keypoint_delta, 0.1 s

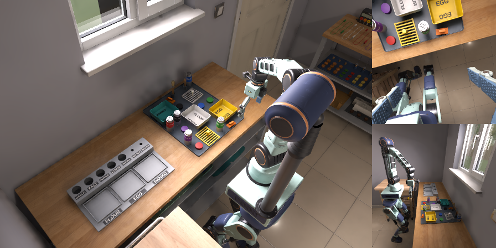R 356 1074 1031, 0 100 0, 70 0 72, 138. Base. Camera 1364, 3 76 65, 100 -4 0

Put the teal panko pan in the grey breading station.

R500500500 B523486518
